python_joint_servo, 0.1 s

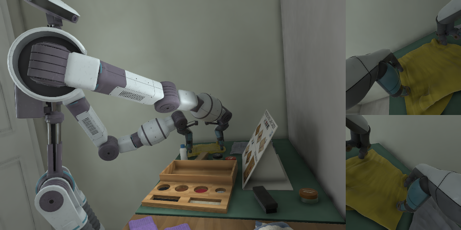R joints 79 -15 -124 10 150 -40 -60, 858 195 21, 2 0 -100, 45 89 1, 37, tips 21 18 153, 21 97 155, 9 54 93. L joints 26 14 -15 95 -17 -94 70, 685 288 20, 5 -2 -100, -51 -86 0, 37, tips 21 -19 153, 21 -98 154, 9 -54 93. Torso joints 560. Base. Camera 72 -1059 475, 36 92 -15, 92 -38 -13
right.servo_j([1.385, -0.256, -2.170, 0.172, 2.622, -0.706, -1.045])
right.gripper.move(0.037)
right.move_thumb(0.021, 0.018, 0.153)
right.move_index(0.021, 0.097, 0.155)
right.move_middle(0.009, 0.054, 0.093)
left.servo_j([0.450, 0.236, -0.257, 1.661, -0.304, -1.632, 1.217])
left.gripper.move(0.037)
left.move_thumb(0.021, -0.019, 0.153)
left.move_index(0.021, -0.098, 0.154)
left.move_middle(0.009, -0.054, 0.093)
torso.move(0.560)
base.move(0.000, 0.000, 0.000)

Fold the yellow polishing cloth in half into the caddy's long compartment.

right.servo_j([1.389, -0.252, -2.172, 0.185, 2.619, -0.699, -1.039])
right.move_thumb(0.021, 0.018, 0.154)
right.move_index(0.021, 0.097, 0.154)
left.servo_j([0.451, 0.235, -0.255, 1.657, -0.300, -1.630, 1.217])
left.gripper.move(0.036)
left.move_index(0.021, -0.098, 0.155)
